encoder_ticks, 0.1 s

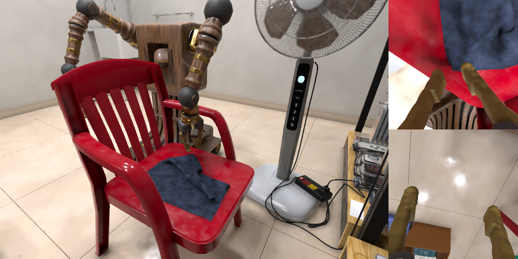R joints 121 1 1 96 -2 -24 2, 475 -239 452, 0 0 -100, 0 100 0, 100. L joints 120 35 4 100 -46 -31 -107, 387 389 416, -14 -2 -99, 84 -52 -11, 26. Torso joints 18. Camera 987 797 826, -75 -50 -42, -56 83 0
3425,2055,2054,3141,2026,1773,2065,100,3410,2444,2089,3186,1522,1691,833,26,18

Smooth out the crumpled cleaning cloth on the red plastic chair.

3426,2055,2054,3142,2026,1773,2065,100,3408,2513,2111,3109,1486,1682,710,29,18
